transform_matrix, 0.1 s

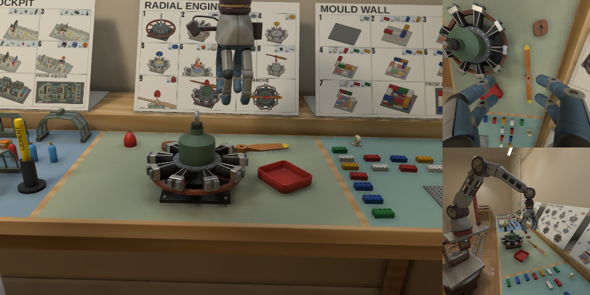R 849 266 153, 0 0 -100, 48 88 0, 67, tips 19 -42 146, 18 42 147, -18 42 147, -18 -42 146. Base. Camera 390 -319 355, 55 74 -40, 81 -59 2
matrix: -0.876 0.482 -0.004 0.849 0.482 0.876 -0.002 0.266 0.002 -0.003 -1.000 0.153; gripper: 0.067; thumb: 0.019 -0.042 0.146; index: 0.018 0.042 0.147; middle: -0.018 0.042 0.147; ring: -0.018 -0.042 0.146
base: 0.000 0.000 0.000

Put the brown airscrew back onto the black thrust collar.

matrix: -0.904 0.428 0.002 0.883 0.428 0.904 0.005 0.282 0.000 0.005 -1.000 0.123; gripper: 0.068; thumb: 0.019 -0.042 0.147; index: 0.018 0.043 0.147; middle: -0.018 0.041 0.147
